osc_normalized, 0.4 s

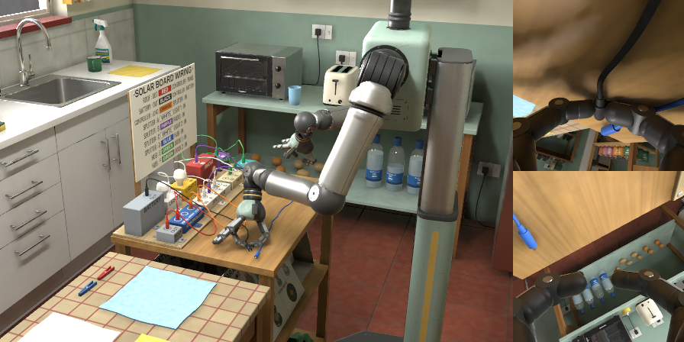R 390 -308 104, 18 -56 -81, 89 -27 38, 20, tips 0 -19 129, 23 103 129, 0 19 130, -23 95 135. L 432 230 4, -7 52 -85, -89 -42 -19, 7, tips 0 14 127, 23 -101 130, 0 -10 131, -23 -101 131. Base. Camera -57 1860 947, 25 -89 -37, -96 -28 1

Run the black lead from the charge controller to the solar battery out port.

[0.000, 0.000, 0.000, 0.000, 0.000, 0.000, 0.68, 0.000, 0.000, 0.000, 0.000, 0.000, 0.000, 0.000, 0.000, 0.000, 0.000, 0.000, 0.000, 0.003, -0.002, 0.001, 0.000, 0.000, 0.000, 1.00, 0.000, -0.007, 0.000, 0.000, 0.038, 0.033, 0.000, 0.000, 0.000, 0.000, 0.045, 0.035, 0.000, 0.000, 0.000]
